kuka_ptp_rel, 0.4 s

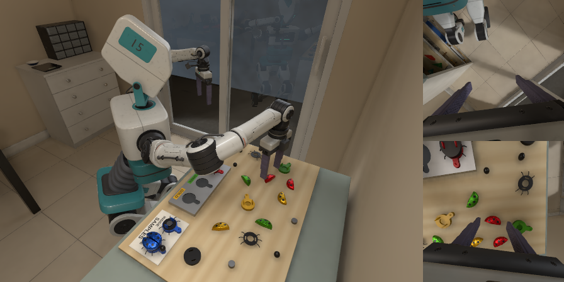R joints -28 120 37 85 -64 97 -94, 435 -449 59, 1 0 -100, 95 31 1, 76. L joints 126 40 -99 93 -62 103 -126, 440 201 89, 0 0 -100, 0 100 0, 128. Torso joints 103. Base. Camera -49 -956 672, 34 74 -58, 91 -42 -1

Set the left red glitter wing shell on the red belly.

R: PTP_REL {A1 -0.99, A2 -2.08, A3 -1.34, A4 3.17, A5 -1.86, A6 -3.05, A7 0.73}
R: GRIP(35.6)
L: PTP_REL {A1 0.03, A2 0.10, A3 0.02, A4 0.08, A5 0.01, A6 0.00, A7 0.00}
